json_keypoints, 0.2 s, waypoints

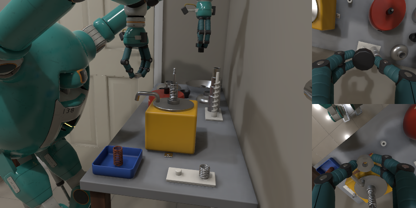R 374 27 213, 0 0 -100, 43 90 0, 24, tips 0 -20 145, 12 22 146, -12 20 146. L 555 239 303, 0 0 -100, -32 95 0, 34, tips 0 26 145, 12 -25 146, -12 -25 146. Camera 690 -731 368, -29 91 -31, 95 31 1
{"right": {"points": [374.1, 27.2, 332.6, 364.7, 7.3, 212.6, 383.8, 47.2, 212.6], "thumb": [0.0, -20.4, 145.0], "index": [11.5, 21.7, 146.2], "middle": [-11.5, 20.2, 145.8]}, "left": {"points": [554.8, 239.0, 423.0, 546.7, 264.3, 302.9, 563.8, 213.3, 303.1], "thumb": [0.0, 26.3, 144.8], "index": [11.5, -24.5, 146.0], "middle": [-11.5, -24.6, 146.1]}}

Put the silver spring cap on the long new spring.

{"right": {"points": [452.8, 1.6, 387.3, 446.3, -12.5, 267.4, 460.3, 14.3, 267.3], "thumb": [0.0, -9.7, 141.2], "index": [11.5, 12.7, 143.4], "middle": [-11.5, 12.5, 143.1]}, "left": {"points": [554.6, 238.1, 423.1, 549.3, 257.4, 303.2, 561.7, 219.7, 303.1], "thumb": [0.0, 3.3, 136.7], "index": [11.5, -6.9, 140.7], "middle": [-11.5, -5.7, 140.1]}}
